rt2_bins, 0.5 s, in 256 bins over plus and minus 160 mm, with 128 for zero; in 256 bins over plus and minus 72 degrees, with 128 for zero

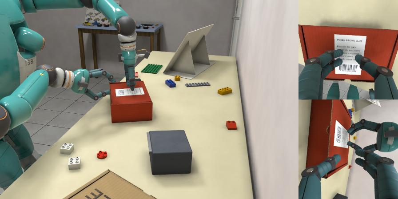R 431 -75 131, 85 41 -33, 30 14 94, 31, tips 0 -25 145, 12 23 146, -12 23 147. L 522 -3 108, 7 2 -100, 4 -100 -2, 26, tips 0 24 147, 12 -19 146, -12 -20 147. Base. Camera 464 -1050 498, 11 91 -40, 99 -12 1

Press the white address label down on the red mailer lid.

0 125 107 129 127 128 135 191 128 128 128 128 128 128 128 128 128 121 128 113 128 128 128 206 128 128 128 128 128 128 128 128 128 128 128 128
